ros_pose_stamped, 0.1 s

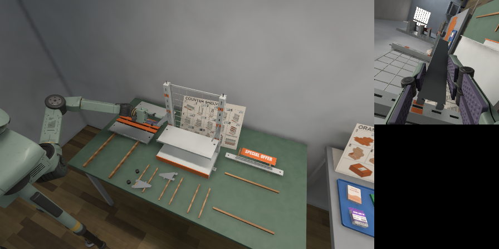R 722 -292 1023, 2 -100 -1, -36 0 -93, 34. Base. Camera 58 -803 1796, 64 31 -70, 42 -91 -2
pose: {position: {x: 0.7217, y: -0.2916, z: 1.0225}, orientation: {x: 0.137, y: -0.696, z: 0.694, w: 0.123}}
gripper: {position: 0.0339}
base: {forward: 0.0000, left: 0.0000, turn_left: 0.000}

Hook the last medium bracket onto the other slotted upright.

pose: {position: {x: 0.7251, y: -0.2907, z: 1.0237}, orientation: {x: 0.137, y: -0.696, z: 0.694, w: 0.123}}
gripper: {position: 0.0220}
base: {forward: 0.0000, left: -0.0002, turn_left: 0.000}
